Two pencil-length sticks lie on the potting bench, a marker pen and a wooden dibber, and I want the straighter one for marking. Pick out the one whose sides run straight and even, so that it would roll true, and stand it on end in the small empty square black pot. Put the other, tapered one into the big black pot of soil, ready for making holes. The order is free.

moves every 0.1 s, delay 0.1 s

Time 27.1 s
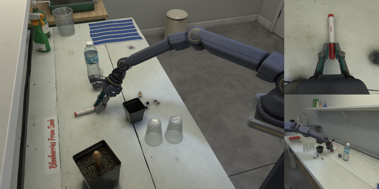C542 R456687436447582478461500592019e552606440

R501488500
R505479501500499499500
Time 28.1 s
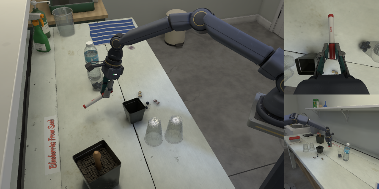C542 R468663436479597487446499584019e550585431

R513481498509492485500
R513480498510493486500
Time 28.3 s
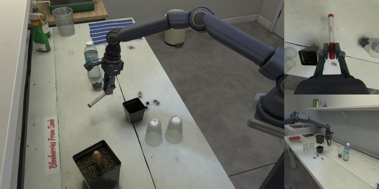C542 R470660436488599491442500582019e547584427

R513480498510493487500
R513481498510492487500
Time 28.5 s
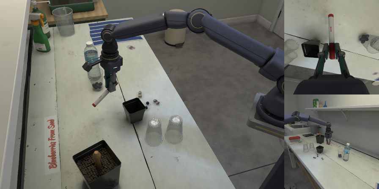C542 R473655436498600499438500578019e546583423

R513481497511492487500
R512481496511493487500
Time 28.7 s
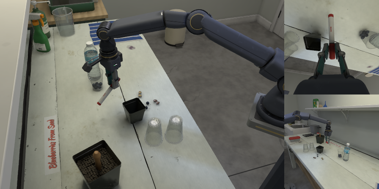C542 R477650435510599510432500573019e544582418

R512481495511493488500
R513481494512493488500
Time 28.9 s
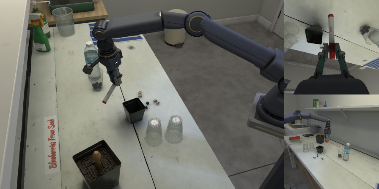C542 R479647434517597517429500571019e543581414

R512481494513493489500
R512482492512493489500
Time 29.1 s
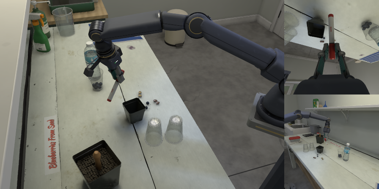C542 R482642433524593527425500567019e542579409

R513484490512493489500
R513488488513493490500
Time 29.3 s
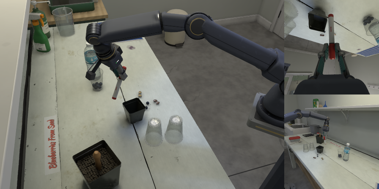C542 R484638431529588537422500562019e542577405

R512493486513493490500
R512499485514492490500
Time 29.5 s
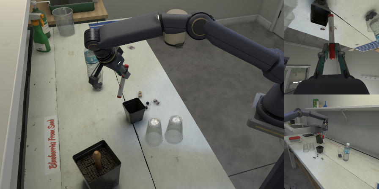C542 R487636428533581548418499558019e542575401

R512506485514493491500
R511511487513493492500
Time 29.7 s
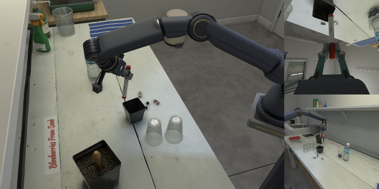C542 R490636425535573559415499552019e541574396

R509514490512494492500
R506512493509496494500
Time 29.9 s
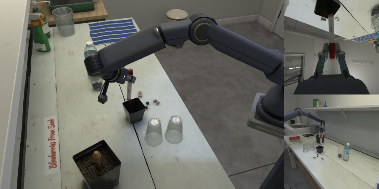C542 R493640422537562569412500547019e540576392

R504507496506497497500
R502503498
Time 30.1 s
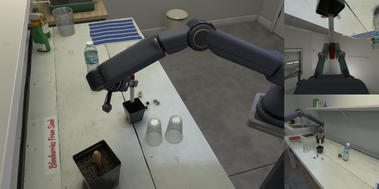C542 R494642421536558573411500545019e539577390

hold
hold
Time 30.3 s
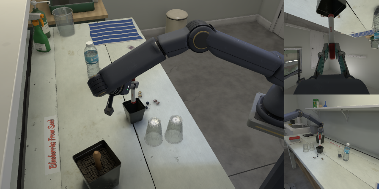C542 R494642421536557574410499544019e540577390

R500506500
R500513501
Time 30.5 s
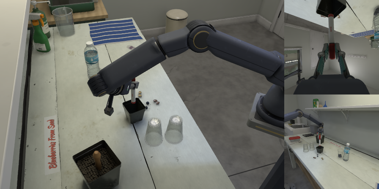C542 R494644421536558573410500544019e539577390

R501522501
R501530500499500500500
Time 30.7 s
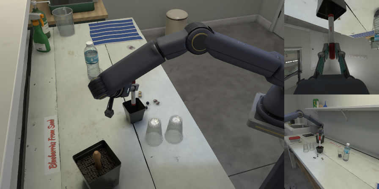C542 R494648421536557573410500545019e538580390

R500534500
R500532500
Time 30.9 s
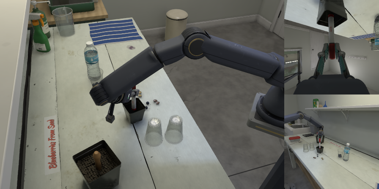C542 R494655421537558573411500545019e537584390

R500526500
R500519500
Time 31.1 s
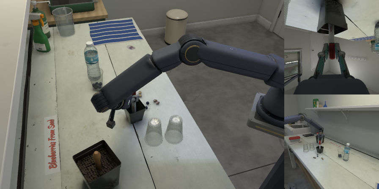C542 R494662421536558573410500545019e535588390

R500511500
R500505500
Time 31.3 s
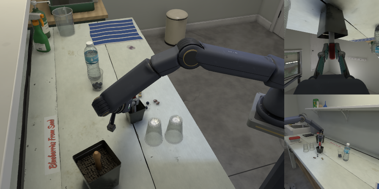C542 R494664421536558573410500544019e535590390

hold
R500501500499500500527
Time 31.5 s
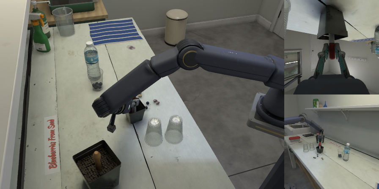C542 R494664421536558573410500544019e535590390

hold
hold
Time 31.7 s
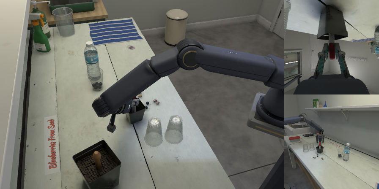C542 R494664421536558573410500545019e535590390

hold
hold
